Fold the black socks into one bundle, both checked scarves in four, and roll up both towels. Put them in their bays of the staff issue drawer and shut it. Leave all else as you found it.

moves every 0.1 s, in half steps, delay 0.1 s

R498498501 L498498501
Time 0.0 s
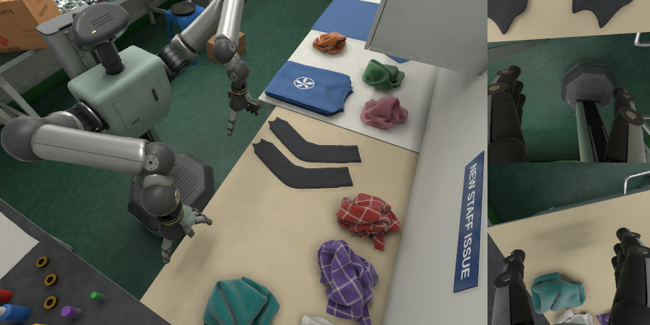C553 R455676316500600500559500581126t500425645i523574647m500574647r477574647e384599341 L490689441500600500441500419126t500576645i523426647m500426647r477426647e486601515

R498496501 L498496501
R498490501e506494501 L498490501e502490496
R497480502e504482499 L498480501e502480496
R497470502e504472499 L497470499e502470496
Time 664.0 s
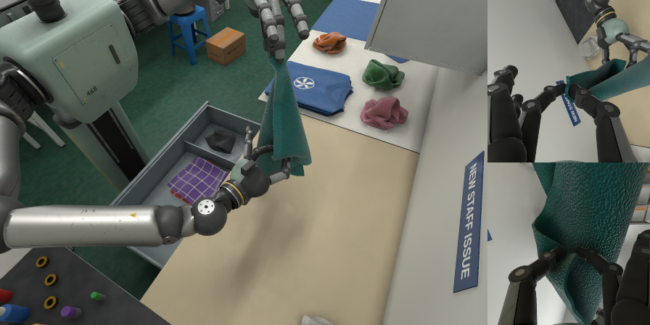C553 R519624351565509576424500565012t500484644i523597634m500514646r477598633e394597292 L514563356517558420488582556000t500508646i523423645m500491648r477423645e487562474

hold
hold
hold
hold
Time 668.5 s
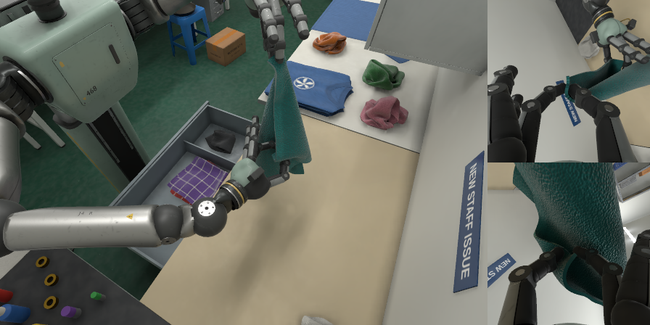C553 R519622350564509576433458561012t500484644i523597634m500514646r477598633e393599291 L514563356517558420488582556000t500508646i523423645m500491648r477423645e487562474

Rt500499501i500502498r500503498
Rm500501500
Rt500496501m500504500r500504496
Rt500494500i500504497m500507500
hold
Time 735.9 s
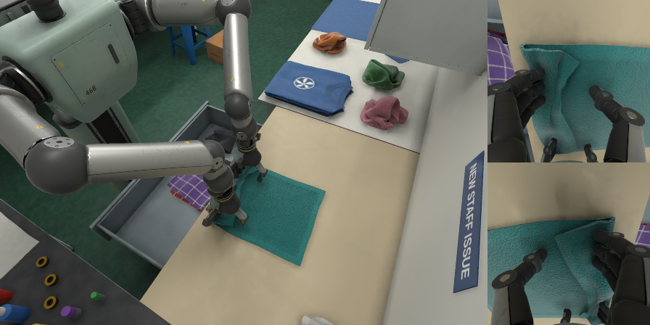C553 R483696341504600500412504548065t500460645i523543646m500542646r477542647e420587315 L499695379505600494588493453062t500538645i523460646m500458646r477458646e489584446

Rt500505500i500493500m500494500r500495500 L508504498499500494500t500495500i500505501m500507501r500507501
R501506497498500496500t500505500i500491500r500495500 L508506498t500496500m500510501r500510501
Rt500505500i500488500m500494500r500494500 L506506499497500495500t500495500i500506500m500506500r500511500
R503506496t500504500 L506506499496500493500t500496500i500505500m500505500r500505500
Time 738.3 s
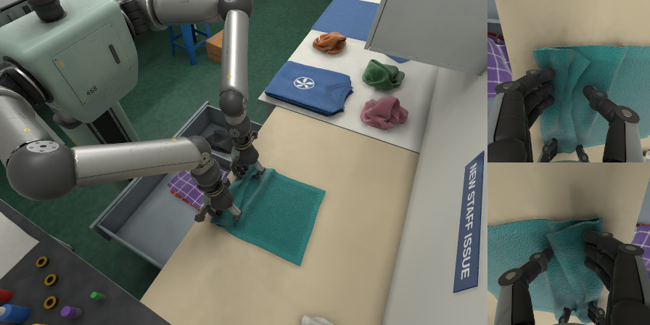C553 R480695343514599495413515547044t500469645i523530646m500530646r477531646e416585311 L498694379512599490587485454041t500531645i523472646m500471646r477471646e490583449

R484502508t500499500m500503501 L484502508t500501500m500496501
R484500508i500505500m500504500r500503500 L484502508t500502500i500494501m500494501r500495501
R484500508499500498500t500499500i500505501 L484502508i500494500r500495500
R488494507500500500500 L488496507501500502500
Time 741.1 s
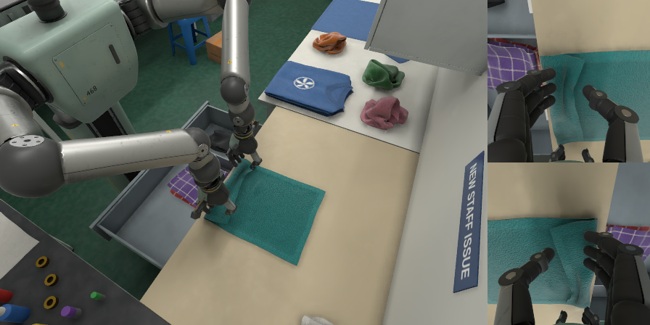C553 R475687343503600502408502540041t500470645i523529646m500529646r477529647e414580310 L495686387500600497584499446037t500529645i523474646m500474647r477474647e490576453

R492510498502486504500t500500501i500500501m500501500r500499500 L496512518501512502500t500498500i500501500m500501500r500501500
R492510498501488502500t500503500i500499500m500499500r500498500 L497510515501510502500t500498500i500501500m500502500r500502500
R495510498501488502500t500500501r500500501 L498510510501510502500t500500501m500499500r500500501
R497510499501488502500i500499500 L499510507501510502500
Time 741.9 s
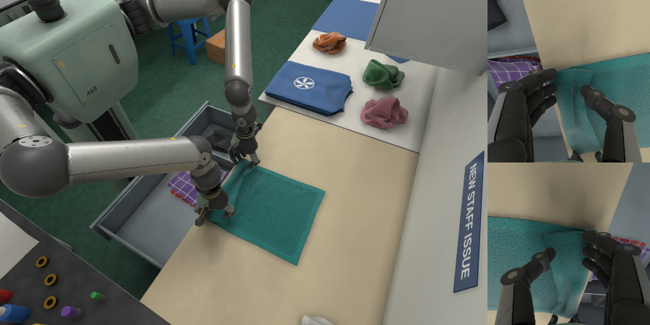C553 R473692342499600503403498526038t500472645i523527647m500527646r477527647e415582311 L494692391497600499576502435033t500526645i523475646m500475647r477475647e491579455

R496510502 L498510501
R498510501 L498510501
R498510501 L498510501
R498510501 L498508501
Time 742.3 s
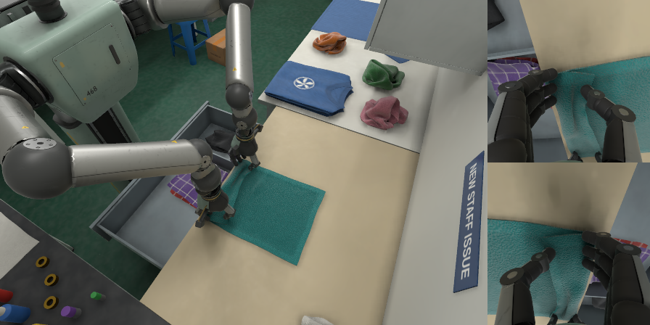C553 R473695342499600503403498526038t500472645i523527647m500527646r477527646e416583311 L494694391497600499576502435034t500526645i523475646m500475647r477475646e491580454

hold
hold
Rm500500501 L498502501
Rr500500501
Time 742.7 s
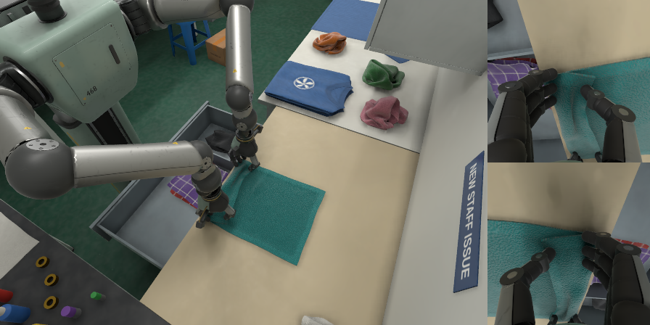C553 R473696342499600503403498526037t500472645i523527647m500527646r477527646e416584311 L494695391497600499576502435033t500526645i523475646m500475647r477475646e491581454

Lt500500499
R497504499
R497506499t500502500i500498500m500498500r500498500 L498502501t500498499i500501500m500502500r500501500
Ri500499500m500499500 L496502502m500501500r500500501
R496504500t500506498i500497499m500497499r500497499 Lt500495499i500502500m500502500r500502500
R494504501t500507498i500496499m500497499r500496499 L495500503t500494499i500502500m500503500
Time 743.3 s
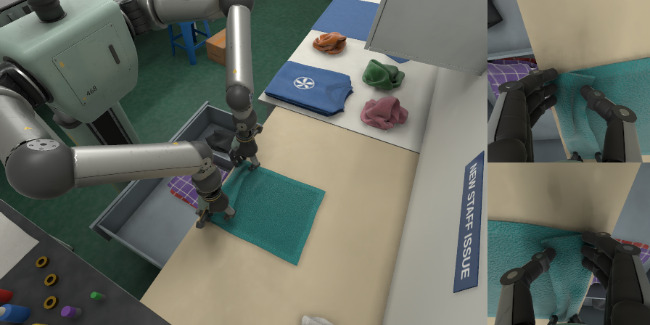C553 R473696342499600503403498526035t500472645i523526646m500525646r477526647e416584311 L494696391497600499576502435032t500526644i523476646m500476646r477476646e491581454

R494504501 Lt500494499m500503499r500502499
R494502501500500500500 L495500503501500502500t500495499i500502499r500502499
R494502501t500503500m500498500r500497500 Li500502500m500502500r500503500
Rt500503500i500498500 L495500503t500496500i500502500m500502500
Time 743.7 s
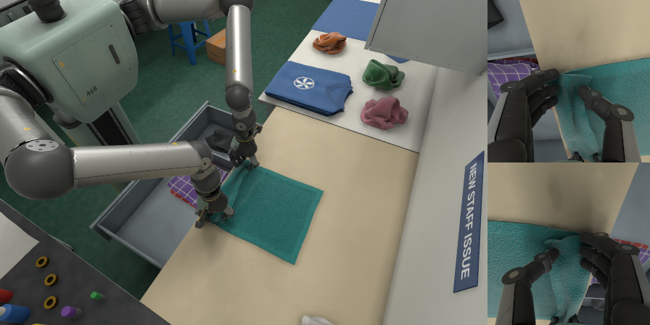C553 R472696343499600503403498526027t500477643i523523646m500522645r477523646e416584311 L494696392497600499576502435025t500521644i523478646m500479646r477478646e491581454

R494502501499500503500 L496500505i500502500
R494502501t500503500m500499501r500498500 Lt500497500i500502500m500502500r500502500
R494502501i500498501m500499501r500498500 L497500504503500501500t500497500i500502500m500502500r500502500
R494502501t500503500m500499501r500498500 L495500503t500497499i500502500m500502500r500502500
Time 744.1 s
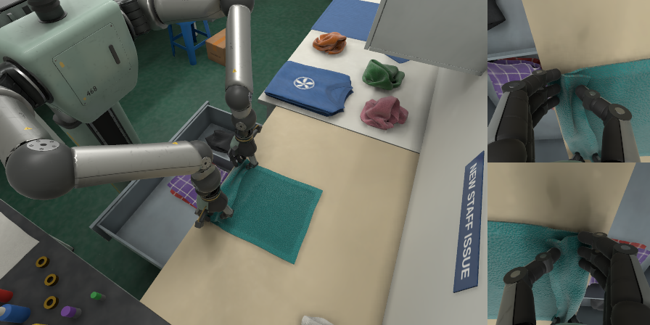C553 R471696343497600503403497526023t500479643i523521645m500520645r477521646e416584311 L493696392496600499576502435020t500518644i523480646m500481646r477480646e491581455

R492502502i500498500m500499500r500498500 L495500503t500497499i500502500m500502500r500502500
R492502502501500502500t500503500i500498500m500499500r500498500 Lt500497499i500502500m500502500r500502500
Rt500504499i500498500m500499500r500498500 L496500502501500502500
R494504501m500499500r500498500 L495500503t500497500
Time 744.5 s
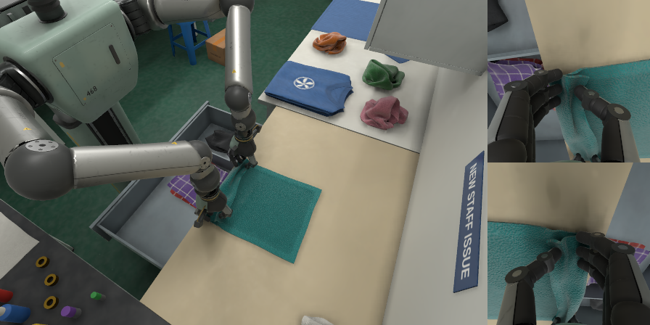C553 R471696343497600504403496526019t500481644i523519646m500518645r477519646e416584311 L493696392496600501576504435016t500517643i523483646m500483645r477482646e491581454

R492502502501500502500i500499500m500499500r500498500 L495500503501500502500i500501500m500501500r500501500
R492502502500500504500i500499500 L496500502501500502500i500501500r500501500
R492502502t500503500 L496500502501500502500t500497500i500502500r500502500
R494502501501500502500m500499501r500499500 Lm500501501
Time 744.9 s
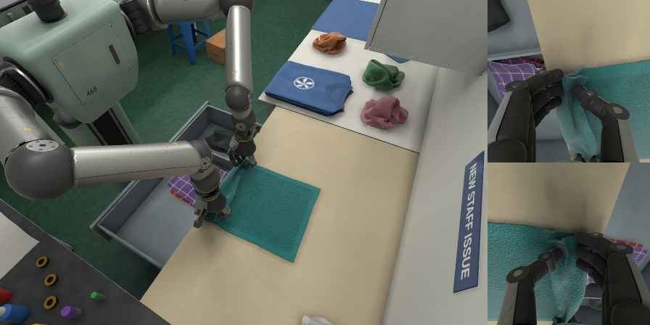C553 R470696343495600504403495526016t500483643i523517646m500516645r477517646e416584311 L492696393494600501576505435013t500515643i523484646m500485645r477483646e491581454

Ri500499500 Lt500497499m500502500
Rt500502499r500499500 Lt500497499i500502500r500502500
Rt500502499i500499500m500499500r500498500 Lm500502500
Ri500499500 Lt500497499
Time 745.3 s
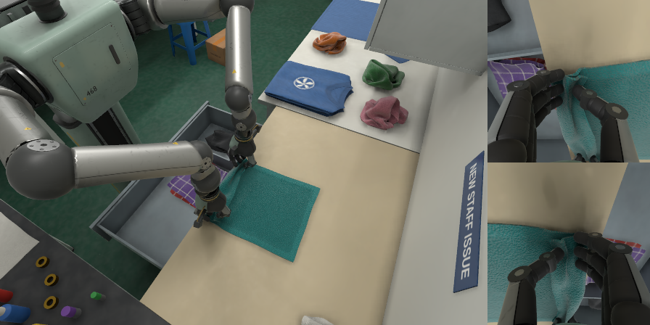C553 R470696343495600504403494525012t500485643i523516645m500515646r477516645e416584311 L492696393494600502576506435011t500514643i523486646m500486646r477485646e491581454

Rt500502500
Li500501500
Lr500501500
Ri500499500m500499500 Lm500502500
Rt500502500r500499500 Lt500497499
Rt500503499i500498500m500498500r500498500 Lt500495498i500502499m500503499r500502499
Rt500509497i500495499m500495499r500495499 Lt500490496i500505498m500506498r500505498
Rt500512495i500493498m500493498r500493498 Lt500487495i500507498m500507498r500507498
Rr500493498 L498498501t500488495m500507498r500506498
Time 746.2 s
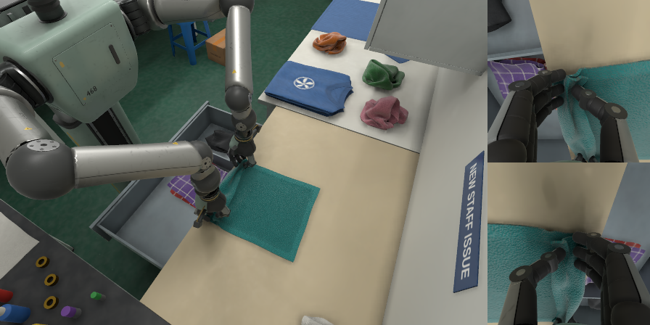C553 R470696343495600504403494525008t500487643i523514645m500513645r477513645e416584311 L492696393494600502576506435007t500512643i523488645m500487646r477487646e491582454

Rt500509496i500495499m500493498 Li500505499m500508498
R498500501t500508497r500496499 L500498500t500490496m500509497r500504499
Ri500497500m500492498
R498498501r500497500 L498498501t500490496i500503499
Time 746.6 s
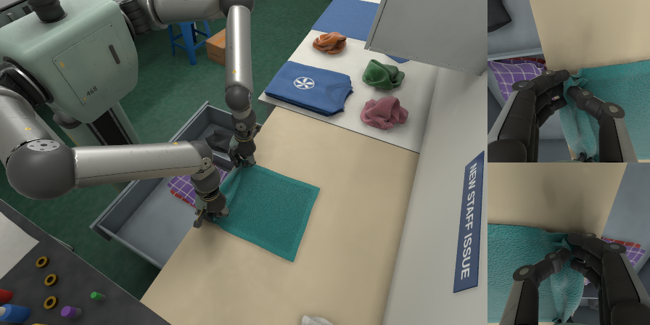C553 R470696343495600504403494525001t500494640i523508644m500513646r477508644e416584311 L492696393494600502576506435004t500508642i523492645m500487646r477492644e491581454

Ri500498500m500491498 Li500504499m500510497r500503499
Rt500507497i500498499r500497499 Lt500490495
Ri500498499m500490496 L498498501r500503499
R499498498m500490496 Lt500489495
Ri500498500r500498500 L500498500
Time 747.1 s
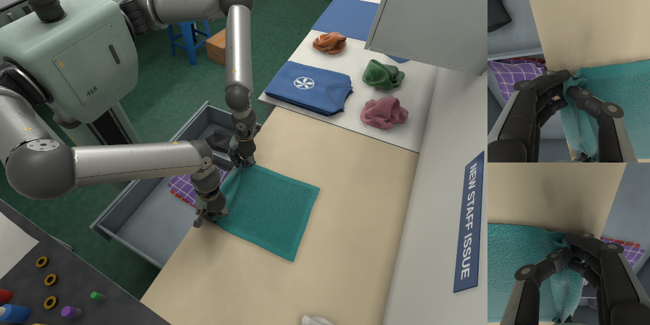C553 R470696343495600504403494525000t500496640i523505643m500512646r477504643e416584311 L492695393494600502576506435003t500507642i523493645m500486647r477494644e491581454

Lm500511496
R498500501t500507497 Li500504498
Lr500503499
Rm500489496
Rt500507497r500498499 L498498501
R496494502500504500500i500498499 L496494502501496502500
R493490504500508500500 L495488503501492502500
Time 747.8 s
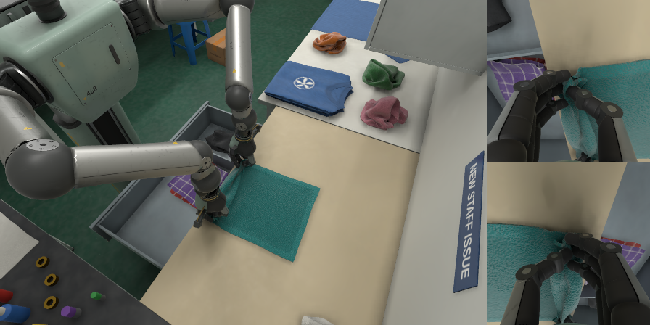C553 R470696343495600504404494526000t500496641i523504644m500512647r477503644e416584311 L492695393494600502576506435003t500507642i523493645m500486647r477495644e491581454

R491486505500508500500t500507497 L496486505502492499500
R491486505501508502500i500499500m500491497r500499500 L496486505502492499500
R493484504501508502500r500499500 L495484503500492500500
R493486504500508500500t500505498i500499500r500499500 L496486502500492500500
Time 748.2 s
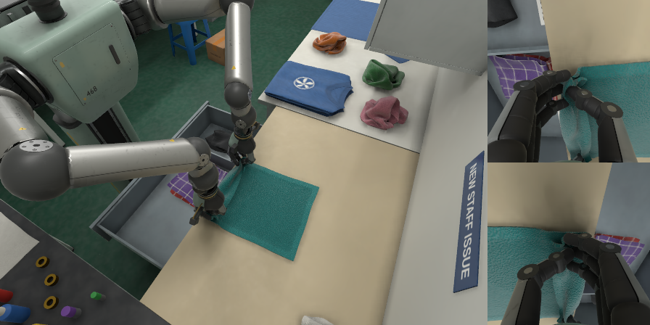C553 R468693344494600505406493532000t500499640i523502643m500510647r477502643e415583310 L491693393493600502580507440003t500507642i523493644m500486647r477495644e491580455

R493486504500510500500m500489496r500499500 L496486502500492500500
R493486504500510500500t500506498i500499500r500499500 L495486503501492502500
R493484504500510500500i500499500r500499500 L495486503501492502500m500512496
R493486504501508502500t500506497i500499500r500499500 L495486503500492500500
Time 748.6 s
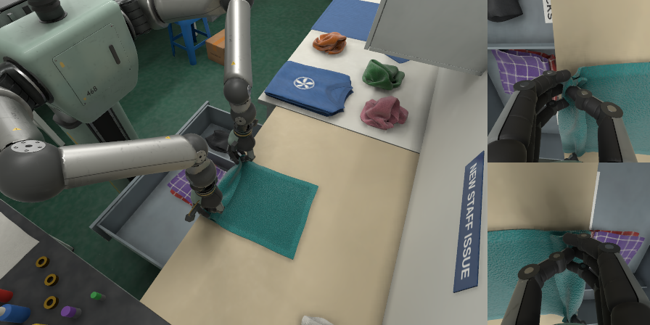C553 R467690345494600505408493539000t500500640i523501643m500511647r477501643e414582309 L491690394492600502583508445003t500507642i523494644m500486647r477496644e491579456

R493486504501508502500t500506497i500499500m500488496r500499500 L494486501500492500500
R492486506500508500500t500506497i500499500r500499500 L494486501500492500500i500504499
R491484505500508500500i500499500m500487495r500499500 L495486503501490502500e499490503
R493486504500508500500t500504498i500500501m500489495 L497486504501492502500t500489495
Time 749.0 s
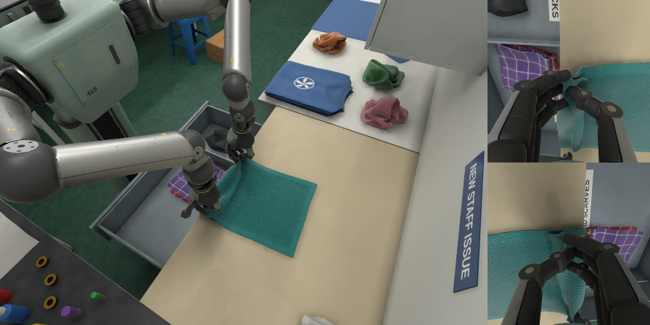C553 R466687346494600506411492544000t500500640i523500643m500511648r477500643e413581308 L490687394492600502586508450003t500507642i523494644m500486647r477496644e491578458

R495492503500506500500t500498501i500503502m500492497r500503502 L498490501500496500500
Rt500493503i500506503m500495499r500506503
Ri500505502m500496499
hold
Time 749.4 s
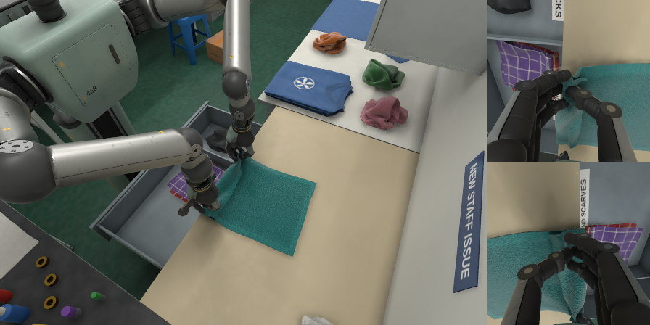C553 R465686346494600506412492547000t500496642i523504645m500510648r477503645e412580307 L490686394491600502588508453003t500506643i523494645m500486647r477496644e491576458

R500498500t500497501
R512494498t500492502i500507501m500504500r500507501
R525492496t500482502i500516501m500510499r500516501
R531492495t500477501i500522500m500515499r500517500
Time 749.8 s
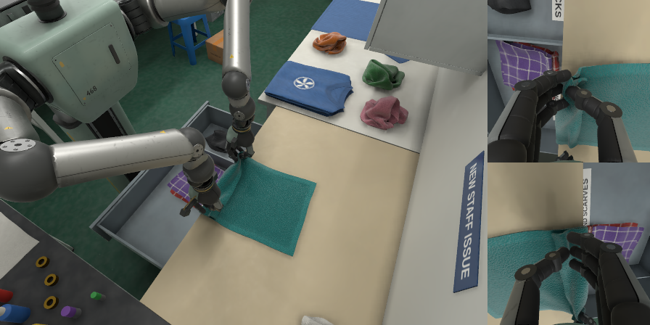C553 R467686345494600506412492547002t500491644i523509646m500510647r477508646e412580308 L490686394491600502588508453003t500506643i523494645m500486647r477496644e491576458

R530494493i500516500m500516500r500516500
R528496492t500489500i500511500m500513500r500512500
R528498492
R529500491
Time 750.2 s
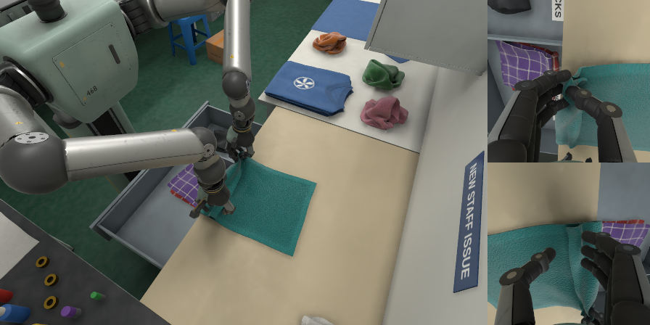C553 R475685344494600506412492547038t500471645i523527647m500527647r477526647e416580311 L490686394491600502588508453003t500506643i523494645m500486647r477496644e491576458

R528502489499500498500m500501500
R530504488498500496500t500499500
R532504488
R532506488498500496500
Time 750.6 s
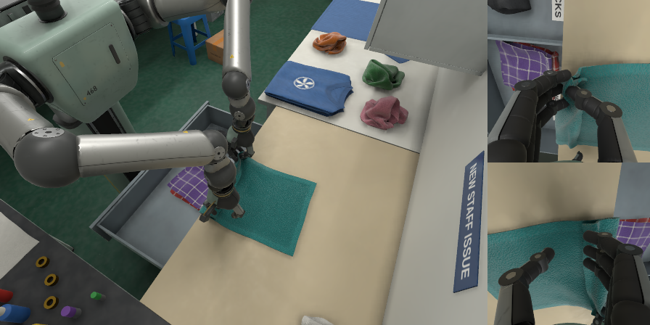C553 R482686341495600506412493547041t500470645i523529647m500529647r477529647e419581315 L490686394491600502588508453003t500506643i523494645m500486647r477496644e491576458

R530510488
R528512489498500496500
R526512489
R522512490498500496500
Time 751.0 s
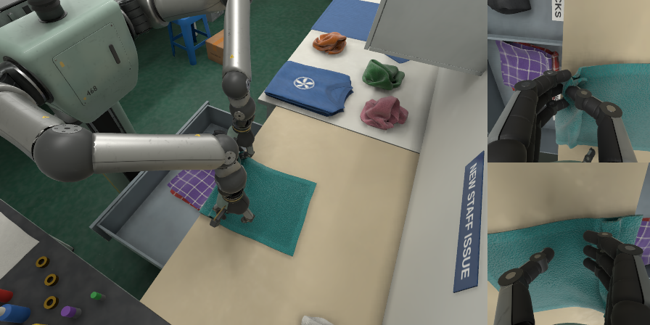C553 R489688338497600505412495547042t500470645i523529647m500529647r477529647e423584320 L490686394491600502588508453003t500506643i523494645m500486647r477496644e491576458

R517512493
R511510494496500497500
R507510496
R502510499
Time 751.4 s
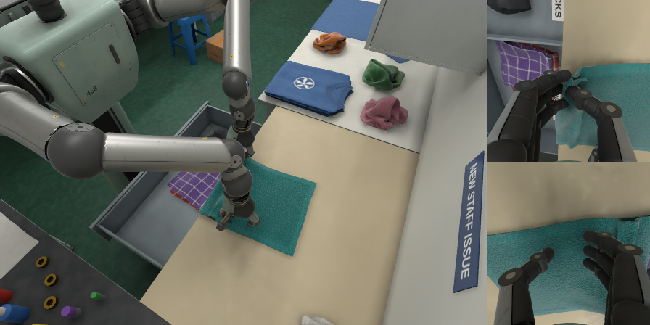C553 R493691337499600503412497547042t500469645i523529647m500529647r477529647e425587323 L490686394491600502588508453003t500506643i523494645m500486647r477496644e491576458

R498508501
R498508501
R496510502
R496510500
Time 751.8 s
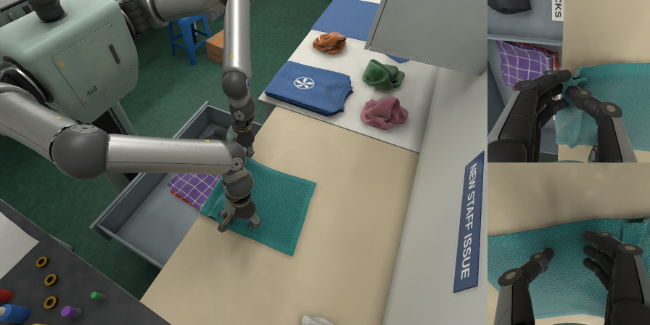C553 R493693337499600503412498547042t500469645i523529647m500529647r477529647e426588324 L490686394491600502588508453003t500506643i523494645m500486647r477496644e491576458

R497510499
R498508501
R496510502
R496510500
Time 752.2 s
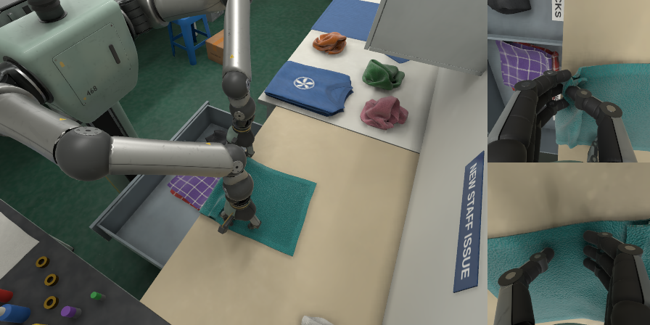C553 R493696337499600503412498547042t500469645i523529647m500529647r477529647e426590324 L490686394491600502588508453003t500506643i523494645m500486647r477496644e491576458

R497510499
hold
hold
hold
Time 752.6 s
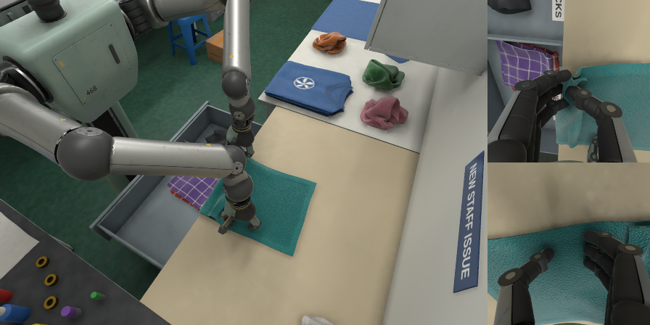C553 R493697337499600503412498547042t500470645i523529646m500529647r477529647e426591324 L490686394491600502588508453003t500506643i523494645m500486647r477496644e491576458

R490504503 L494500501
R483504507 L487500505499500498500r500502500
R480504509 L485502506
R481504510m500501500 L485500506499500498500m500513496
R481504510 L485502506499500498500t500489494i500504498
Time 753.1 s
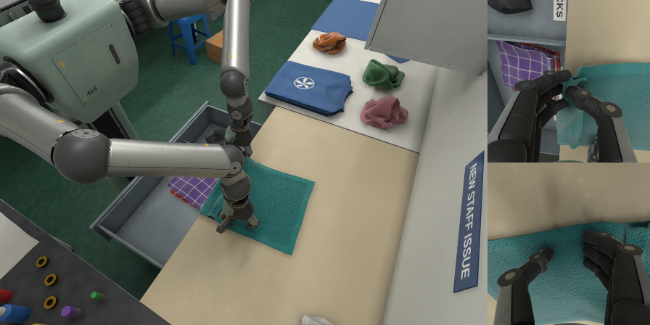C553 R492697338499600503412498547041t500469645i523528646m500528646r477529647e425590322 L488686395492600501588507453003t500506643i523494645m500486647r477496644e491576459

R480504509t500501501i500502501m500502500 L485502506498500496500
R480502509r500501500 L485502506t500488494
R479502511i500503501 L485502506499500498500
R481504510t500502500m500502500 L485502506499500498500
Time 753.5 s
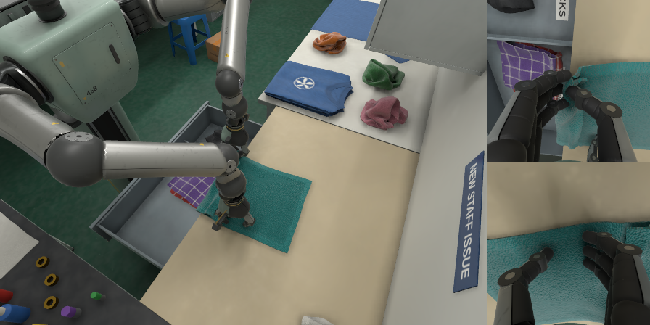C553 R488697339499600503412498547042t500468645i523528646m500528646r477529647e424590320 L485687396494600500588505452002t500507643i523494644m500487647r477496644e491577460

R480502509 L485502506
R478502510 L487502505499500498500
R480502509502500499500i500503500e494494494 L487502505498500496500
R481502508i500503501m500502501e494496494 L485502506
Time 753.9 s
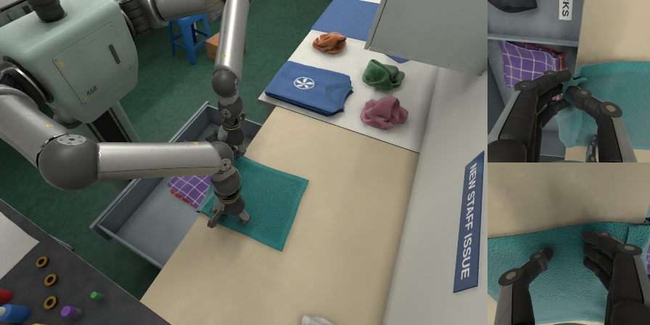C553 R485697341499600503412498547043t500468645i523528647m500529646r477529646e422589318 L483688397495600500588504452002t500507643i523494644m500487647r477496644e491577461

R481502510t500502499 L485502506
R481502510t500503499i500503501 L487500505499500498500
R481502510 L485502506r500502499
R481502508 L485502506499500498500
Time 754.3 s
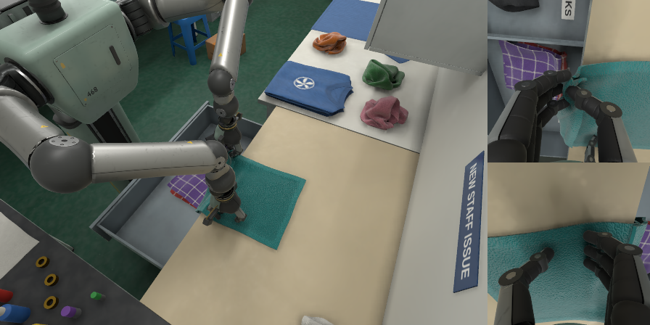C553 R482697343500600503412498547042t500470645i523529647m500530647r477529646e421588316 L480688398497600499588502452002t500507643i523494644m500487647r477496644e491578462

R481502508t500501500m500501500 L485502506498500496500
R480502509i500503500 L485502506
R482500509 L487502505
R488500507m500500501 Li500504499
